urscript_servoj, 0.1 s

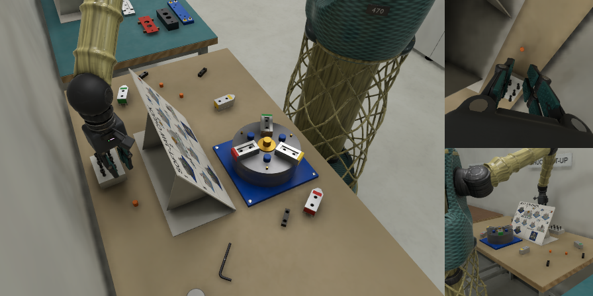R joints 125 47 16 83 128 52 -50, 776 -577 167, -1 1 -100, 84 -55 -1, 29. Torso joints 803. Base. Camera 1194 -179 832, -62 -18 -76, -28 96 1
servoj([2.1835, 0.8196, 0.2730, 1.4491, 2.2257, 0.9037, -0.8735])
rq_move(190)
set_torso([0.803])
set_base([0.000, 0.000, 0.0000])

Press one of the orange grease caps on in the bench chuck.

servoj([2.0756, 0.8137, 0.2922, 1.4145, 2.2191, 0.8229, -0.8817])
set_base([0.000, 0.000, -0.0001])
